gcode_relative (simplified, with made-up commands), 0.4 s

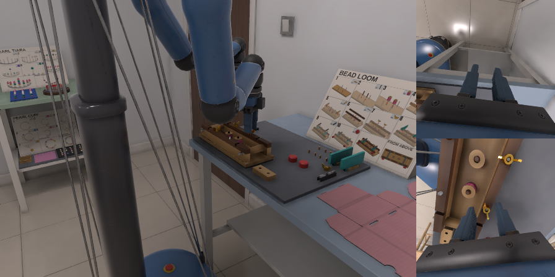R 398 25 101, 0 0 -100, 86 51 0, 38. L 583 373 121, 0 0 -100, 100 -6 0, 29. Base. Camera -270 -829 515, 46 80 -39, 86 -51 -2

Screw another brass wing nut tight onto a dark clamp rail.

T1 G91 G1 X0.2 Y0.1 Z0.0 A0.0 B0.0 C28.9 S38.2
